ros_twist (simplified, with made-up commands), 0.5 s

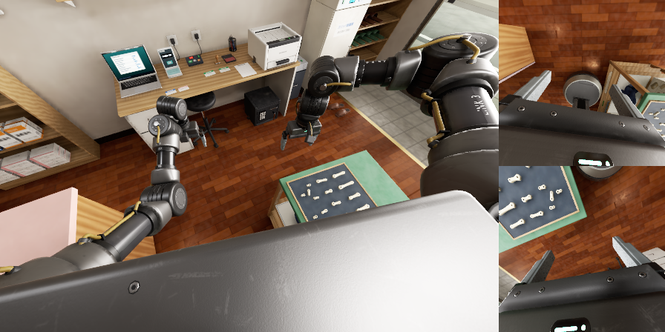R 497 -289 298, 0 0 -100, 0 100 0, 110. L 614 152 253, 0 0 -100, 0 -100 0, 110. Base. Camera 117 -13 845, 50 -10 -86, -20 -98 0

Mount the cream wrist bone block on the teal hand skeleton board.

right_twist: {linear: {x: 0.000, y: 0.000, z: 0.000}, angular: {x: 0.00, y: 0.00, z: 0.00}}
right_gripper: {position: 0.110}
left_twist: {linear: {x: 0.001, y: 0.000, z: 0.001}, angular: {x: 0.00, y: 0.00, z: 0.00}}
left_gripper: {position: 0.110}
cmd_vel: {linear: {x: 0.000, y: 0.000}, angular: {z: -0.590}}
